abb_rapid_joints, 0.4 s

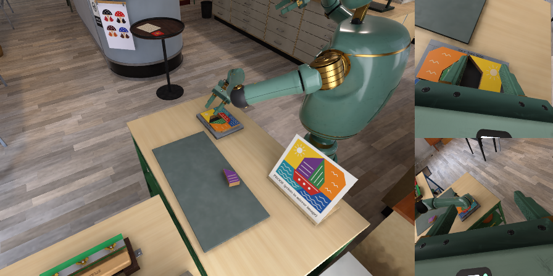R joints 88 55 -40 137 -127 91 21, 417 -130 479, 65 58 -50, 61 -79 -12, 110. L joints 67 30 -87 87 87 -144 7, 519 290 79, 22 71 -67, 96 -29 1, 63. Torso joints 362. Base. Camera -83 1096 849, 44 -56 -70, -79 -61 -1
T_ROB_R: MoveAbsJ [88.2,54.6,-40.2,136.6,-126.7,91.3,20.9], vmax, fine, tool0;
T_ROB_R: g_MoveTo 110.0;
T_ROB_L: MoveAbsJ [67.4,29.5,-86.6,87.3,86.9,-144.4,7.2], vmax, fine, tool0;
T_ROB_L: g_MoveTo 63.4;
Set_torso [362.3];
Set_base [0.0,0.0,0.0];

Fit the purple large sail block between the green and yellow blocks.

T_ROB_R: MoveAbsJ [88.3,54.5,-40.2,136.6,-126.8,91.5,21.0], vmax, fine, tool0;
T_ROB_L: MoveAbsJ [76.1,44.3,-97.9,100.7,108.1,-143.8,29.3], vmax, fine, tool0;
Set_base [0.0,0.1,0.0];
